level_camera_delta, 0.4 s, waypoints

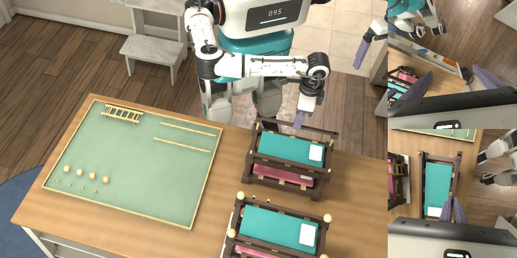R 341 998 777, 0 100 0, 29 0 96, 9. L 614 901 976, 0 100 0, 95 0 31, 128. Base. Camera 1235, 0 80 60, 100 0 0

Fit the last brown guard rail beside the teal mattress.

R500505500500499500491 B500500500
